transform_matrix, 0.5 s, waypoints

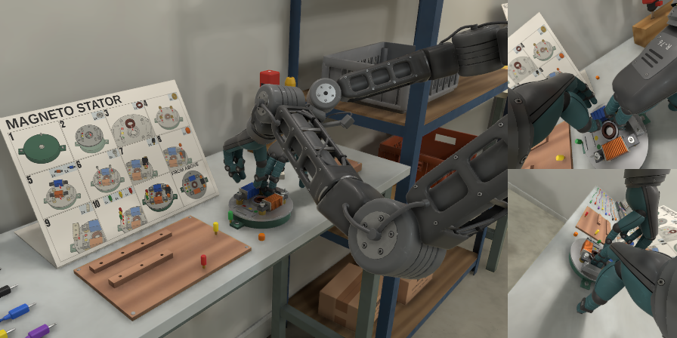R 605 65 37, 2 5 -100, 20 98 5, 86, tips 15 -4 125, 24 97 125, 6 97 125, -10 40 66. L 645 149 76, 0 -7 -100, -100 4 0, 34, tips 15 -22 124, 23 -71 125, 6 -71 125, -10 -40 65. Base. Camera 19 872 529, 59 -70 -41, -76 -65 1
right matrix: -0.979 0.201 0.025 0.605 0.202 0.978 0.050 0.065 -0.014 0.054 -0.998 0.037; gripper: 0.086; thumb: 0.015 -0.004 0.125; index: 0.024 0.097 0.125; middle: 0.006 0.097 0.125; ring: -0.010 0.040 0.066
left matrix: -0.038 -0.999 0.000 0.645 -0.997 0.038 -0.069 0.149 0.069 -0.003 -0.998 0.076; gripper: 0.034; thumb: 0.015 -0.022 0.124; index: 0.023 -0.071 0.125; middle: 0.006 -0.071 0.125; ring: -0.010 -0.040 0.065
base: 0.000 0.000 0.000

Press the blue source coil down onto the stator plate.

right matrix: -0.976 0.216 -0.003 0.602 0.216 0.976 0.001 0.063 0.003 0.000 -1.000 0.021; gripper: 0.090; thumb: 0.015 -0.004 0.124; index: 0.023 0.098 0.125; middle: 0.002 0.104 0.127
left matrix: -0.037 -0.999 -0.004 0.645 -0.997 0.037 -0.062 0.147 0.062 0.002 -0.998 0.074; gripper: 0.028; thumb: 0.015 -0.023 0.125; index: 0.023 -0.069 0.125; middle: 0.007 -0.071 0.125; ring: -0.010 -0.040 0.066
